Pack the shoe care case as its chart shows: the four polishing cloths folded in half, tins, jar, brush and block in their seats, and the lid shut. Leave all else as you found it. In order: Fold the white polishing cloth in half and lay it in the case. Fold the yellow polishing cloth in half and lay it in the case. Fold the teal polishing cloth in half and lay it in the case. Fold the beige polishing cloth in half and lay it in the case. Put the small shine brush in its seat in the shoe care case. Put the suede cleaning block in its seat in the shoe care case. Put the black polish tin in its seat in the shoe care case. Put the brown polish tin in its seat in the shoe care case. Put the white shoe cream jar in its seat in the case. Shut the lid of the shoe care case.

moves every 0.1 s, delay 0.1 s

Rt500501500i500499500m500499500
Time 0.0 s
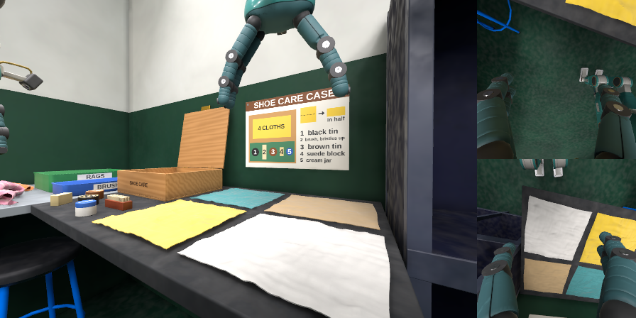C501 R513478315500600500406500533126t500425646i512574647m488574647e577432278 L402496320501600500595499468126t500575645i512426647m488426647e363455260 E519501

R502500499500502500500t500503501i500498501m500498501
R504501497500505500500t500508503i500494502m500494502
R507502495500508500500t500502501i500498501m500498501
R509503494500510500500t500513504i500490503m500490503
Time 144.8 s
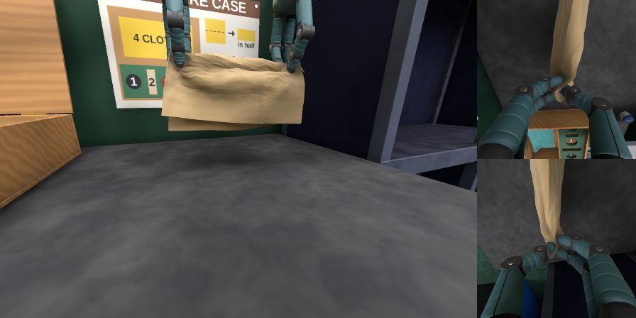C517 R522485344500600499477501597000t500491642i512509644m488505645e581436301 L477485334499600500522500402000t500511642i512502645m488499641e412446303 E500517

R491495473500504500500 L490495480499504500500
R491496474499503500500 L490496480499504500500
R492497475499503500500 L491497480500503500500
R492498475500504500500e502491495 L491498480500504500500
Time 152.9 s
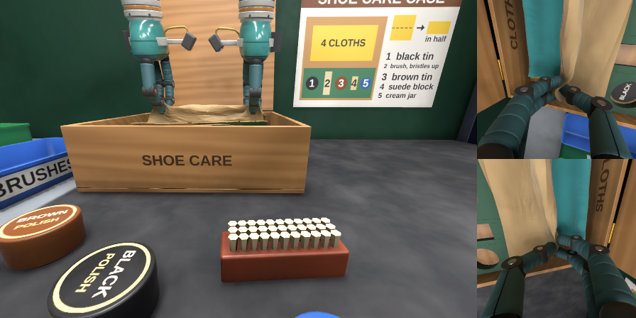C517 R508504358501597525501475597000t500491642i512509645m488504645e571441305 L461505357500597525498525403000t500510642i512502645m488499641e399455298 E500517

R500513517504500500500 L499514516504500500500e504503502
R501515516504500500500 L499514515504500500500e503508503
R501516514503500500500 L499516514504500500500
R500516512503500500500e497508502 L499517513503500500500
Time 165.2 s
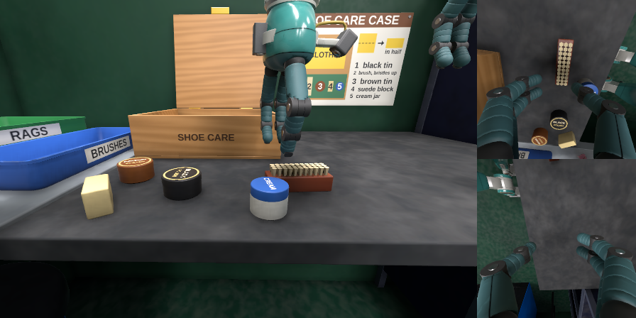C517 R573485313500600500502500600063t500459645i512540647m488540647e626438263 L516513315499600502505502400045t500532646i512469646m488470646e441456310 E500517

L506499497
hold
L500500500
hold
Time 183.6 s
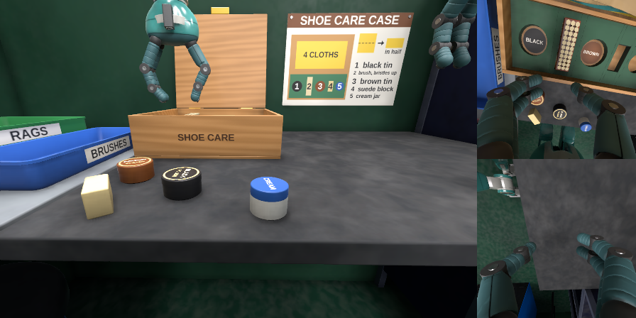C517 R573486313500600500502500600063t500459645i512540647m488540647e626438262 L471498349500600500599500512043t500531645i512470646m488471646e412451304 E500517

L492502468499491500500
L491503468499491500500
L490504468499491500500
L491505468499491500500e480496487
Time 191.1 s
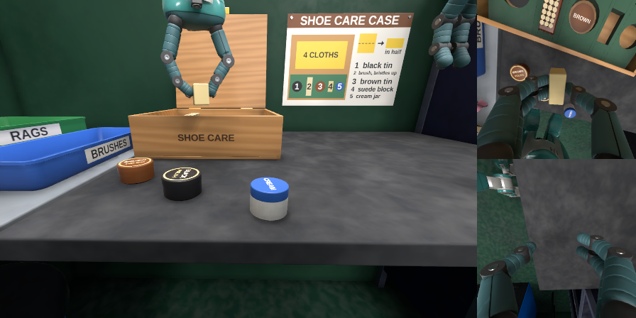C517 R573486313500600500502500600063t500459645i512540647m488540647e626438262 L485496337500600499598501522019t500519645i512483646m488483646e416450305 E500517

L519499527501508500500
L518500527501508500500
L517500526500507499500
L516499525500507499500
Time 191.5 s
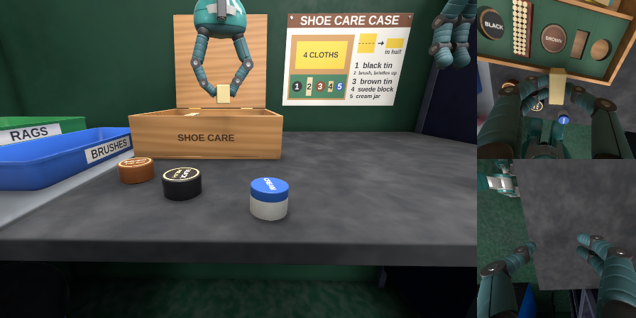C517 R573486313500600500502500600063t500459645i512540647m488540647e626438262 L494496349500600499599500510019t500519645i512483646m488483646e430450308 E500517

L514500524501507500500
L512503522501506500500
L509511519501504500500
L507518517501503500500
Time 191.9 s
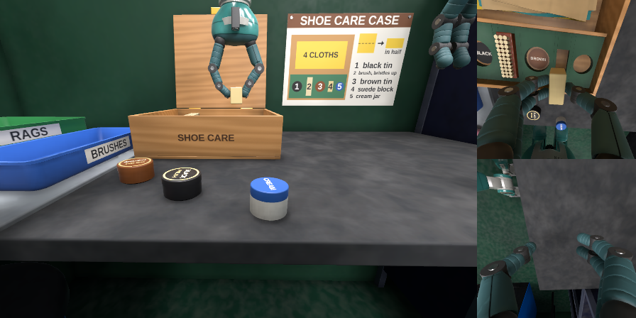C517 R573486313500600500502500600063t500459645i512540647m488540647e626438262 L500497359500600499600500501019t500519645i512483646m488483646e443451309 E500517

L505519513500502500500
L504515509500502500500
L502508505
L500502501
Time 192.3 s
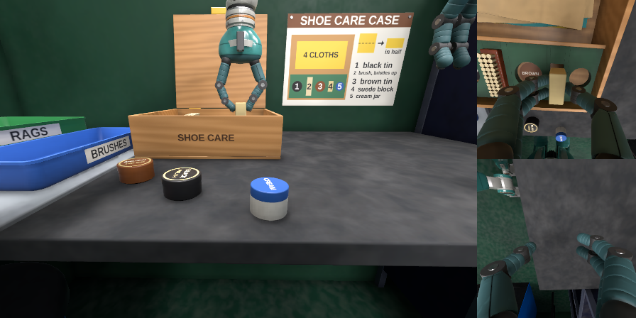C517 R573486313500600500502500600063t500459645i512540647m488540647e626438262 L502504364500600499600500497019t500519645i512483646m488483646e451455309 E500517

hold
hold
hold
L500501500
L499502500
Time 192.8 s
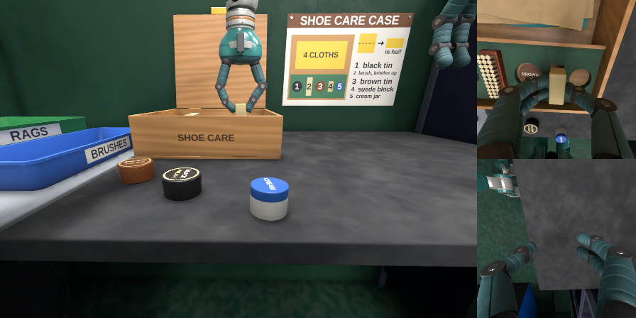C517 R573486313500600500502500600063t500459645i512540647m488540647e626438262 L502504364500600500600500497019t500519645i512483646m488483646e451455309 E500517

L499503501501500500500
L499503501
L499504500
L500504500500501500500
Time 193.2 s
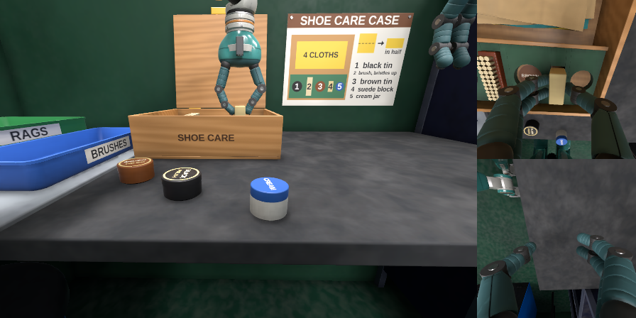C517 R573486313500600500502500600063t500459645i512540647m488540647e626438262 L502506364500600500600500497019t500519645i512483646m488483646e450455310 E500517

L500504500
L500504500
L500505500
L500505500
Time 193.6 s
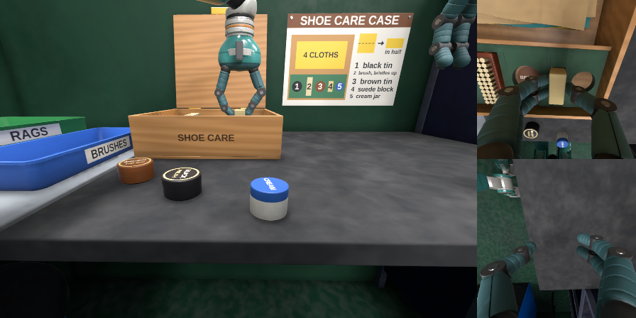C517 R573486313500600500502500600063t500459645i512540647m488540647e626438262 L502508364500600500600500496019t500519645i512483646m488483646e450456310 E500517

L500504500
L500504500
L500503500
L500502500
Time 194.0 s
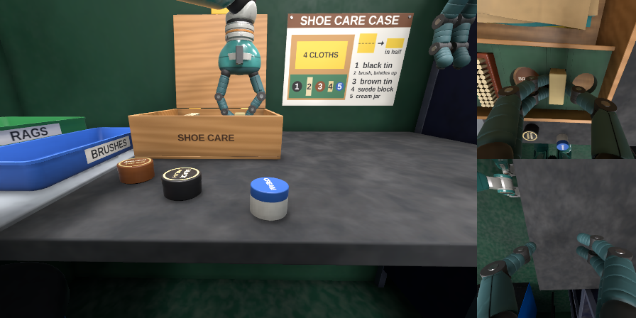C517 R573486313500600500502500600063t500459645i512540647m488540647e626438262 L502510364500600500600500496019t500519645i512483646m488483646e450458310 E500517

L500501500
hold
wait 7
Lt500494498i500506498m500505499
Lt500498500i500502500m500502500
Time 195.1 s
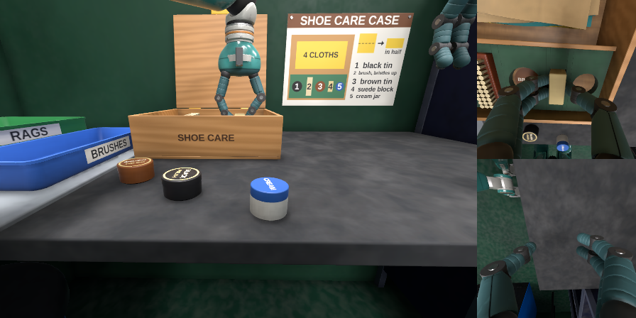C517 R573486313500600500502500600063t500459645i512540647m488540647e626438262 L502510364500600500600500496019t500519645i512483646m488483646e449458310 E500517

Lt500501500i500499500m500499500
Lt500502500i500498500m500498500
L500499500t500502500i500497500m500497500
hold
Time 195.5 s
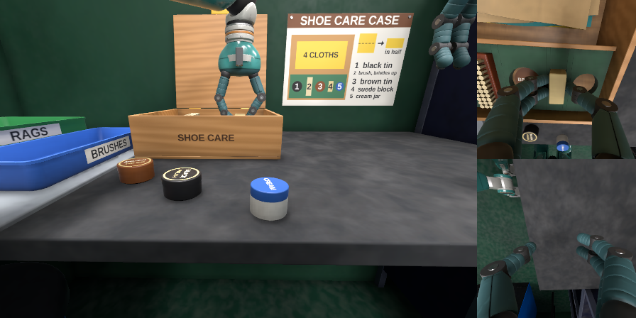C517 R573486313500600500502500600063t500459645i512540647m488540647e626438262 L502510364500600500600500496023t500521646i512481647m488481647e449458310 E500517

hold
Li500499500
Lt500503500i500496500m500497500
Lm500496500
Lt500503500
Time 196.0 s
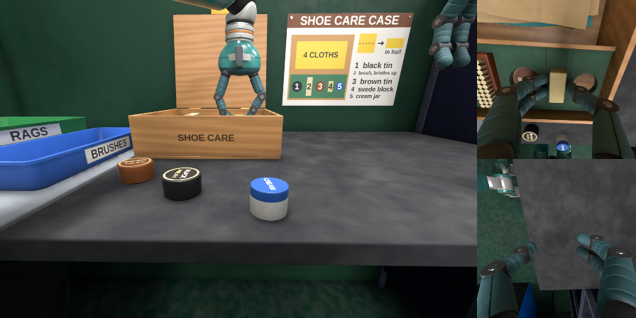C517 R573486313500600500502500600063t500459645i512540647m488540647e626438262 L502510364500600500600500496028t500524646i512478647m488478647e449458310 E500517

hold
L500499500t500502500i500498500m500498500
L500494499t500502500
L500489499t500503500i500497500m500497500
L500485499
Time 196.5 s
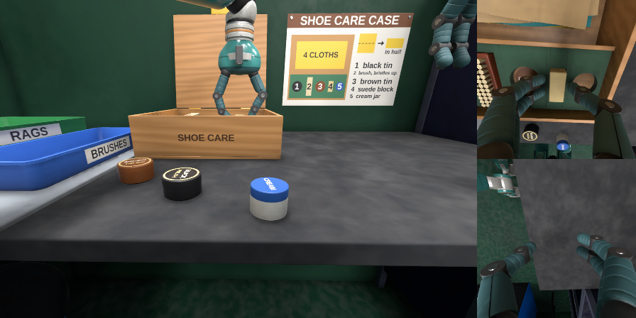C517 R573486313500600500502500600063t500459645i512540647m488540647e626438262 L502509364500600500600500496035t500526646i512475647m488475647e449457310 E500517

L500484499
L500485499
L499489499
L499495500
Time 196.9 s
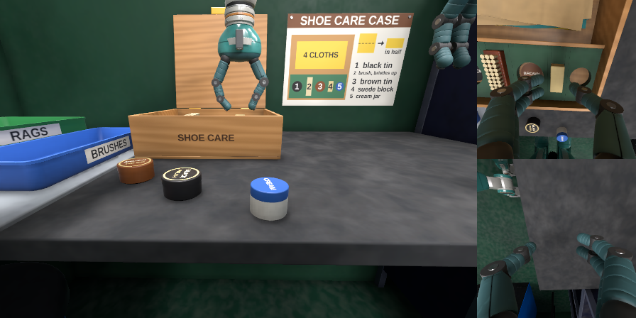C517 R573486313500600500502500600063t500459645i512540647m488540647e626438262 L502502364500600501600500496039t500529646i512473647m488472647e450454309 E500517

hold
hold
L499498496500503500500t500501500i500498500m500499500
L497496491500507500500t500503500i500497500m500497500
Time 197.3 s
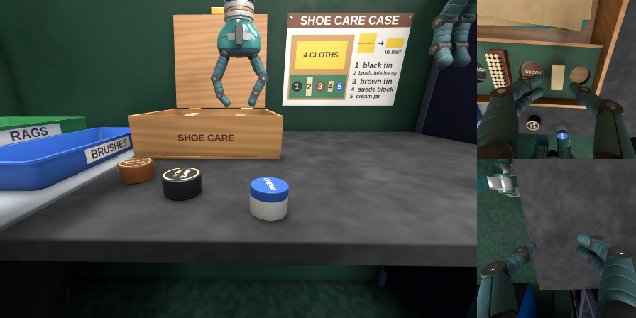C517 R573486313500600500502500600063t500459645i512540647m488540647e626438262 L502501364500600500600500496039t500529646i512473647m488472647e450453309 E500517

L494495486500511500500
L493494482499514500500t500503500i500497500m500497500
L493494480499516500500t500503500i500497500m500497500
L493495478500517500500t500503500i500497500m500497500
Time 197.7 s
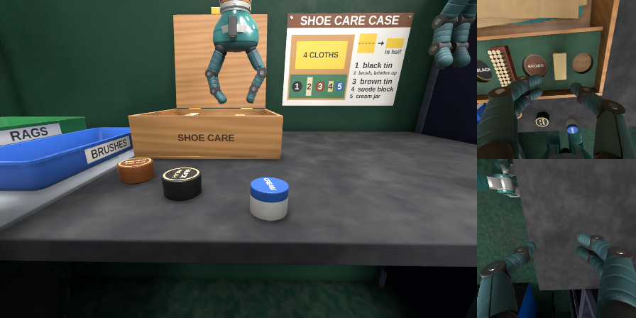C517 R573486313500600500502500600063t500459645i512540647m488540647e626438262 L499499358500600500598500481045t500531646i512470647m488470647e442452310 E500517

L492497478500518500500t500503500i500497500m500497500
L492498479499518500500t500503500i500497500m500497500
L492499480499518501500
L491500480500518501500t500503500i500497500m500497500e480497496
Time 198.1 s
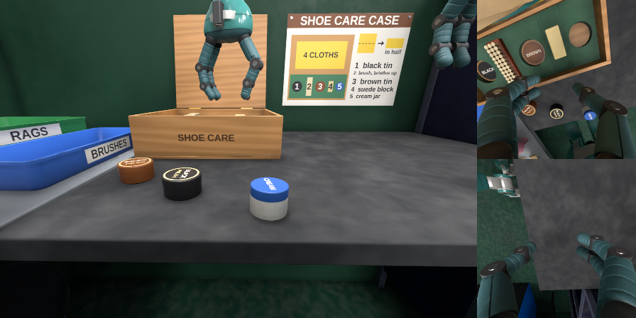C517 R573486313500600500502500600063t500459645i512540647m488540647e626438262 L496497348500600500589500455051t500535646i512466647m488467647e432452309 E500517

L491502480500517500500
L491502480499517500500t500503500i500497500m500497500
L491503480499518500500
L491503481500518500500t500503500i500497500m500497500
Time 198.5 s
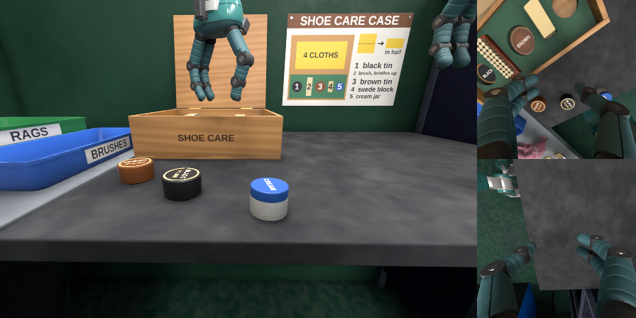C517 R573486313500600500502500600063t500459645i512540647m488540647e626438262 L492498339499600500574501433056t500538646i512464647m488464647e424451308 E500517

L491504481500517500500t500502500
L492505480499517500500t500502500i500497500m500497500
L492505480499518500500
L492505481500518500500t500502500i500497500m500497500
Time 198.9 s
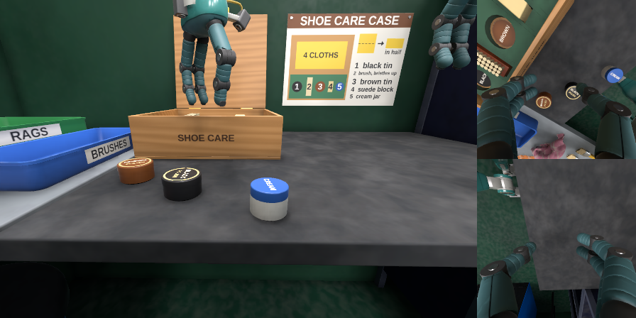C517 R573486313500600500502500600063t500459645i512540647m488540647e626438262 L488499330500600500553500415062t500540646i512461647m488461647e417453306 E500517

L492506481500517500500t500502500i500498500
L493507481500517500500t500503500i500498500
L493510480500517501500t500502500
L494513480500516501500t500502500m500498500
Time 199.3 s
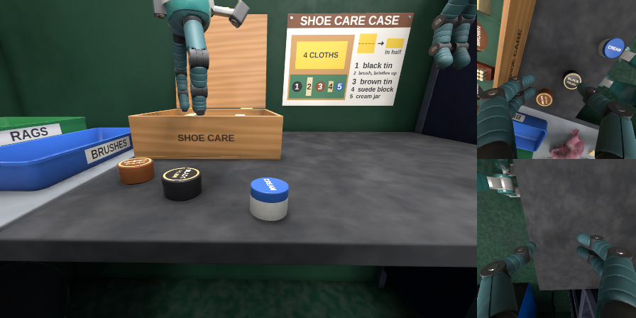C517 R573486313500600500502500600063t500459645i512540647m488540647e626438262 L484502322500600501528501404066t500542646i512459647m488459647e411455304 E500517

L495518481499515500500i500499500
L495523483499513500500
L497521486500510500500
L498516490500507500500e497506499
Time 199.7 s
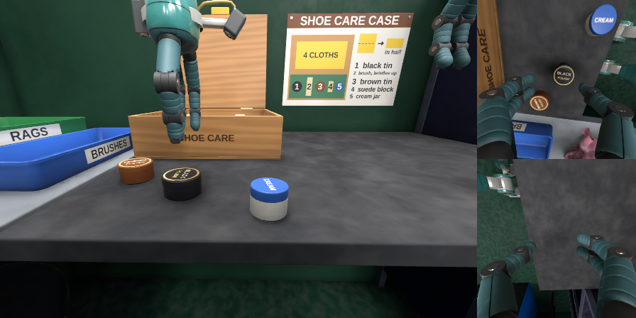C517 R573486313500600500502500600063t500459645i512540647m488540647e626438262 L481510313500600500505500400069t500544646i512458647m488457647e407459303 E500517

L499509495500504500500e498500499
Le498499499
hold
hold
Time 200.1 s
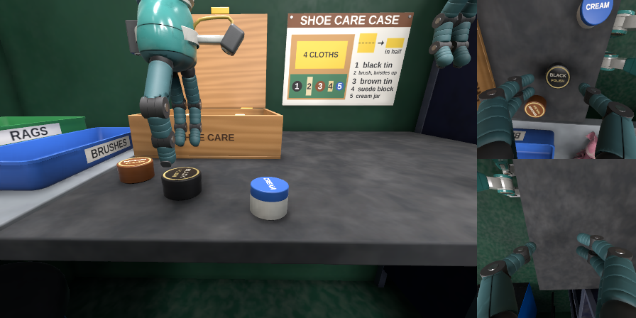C517 R573486313500600500502500600063t500459645i512540647m488540647e626438262 L481514311500600501498501400069t500544646i512458647m488457647e406461303 E500517

hold
hold
L500501500
L500503499
L501504499
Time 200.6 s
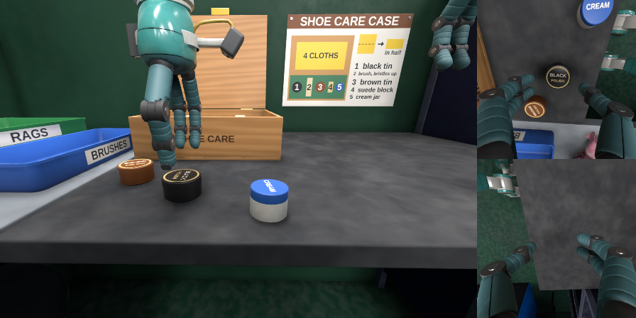C517 R573486313500600500502500600063t500459645i512540647m488540647e626438262 L481515311500600501498500400069t500544646i512458647m488457647e406461303 E500517

L501505500
L501506500499500500500
L501506500m500501500
L501506500
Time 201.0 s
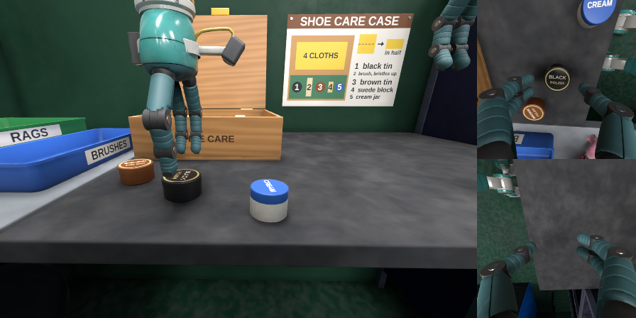C517 R573486313500600500502500600063t500459645i512540647m488540647e626438262 L481517310500600500498500400069t500544646i512458647m488457647e406462303 E500517

L500505500
L500505499
L500506499t500499500i500501500
L500506500
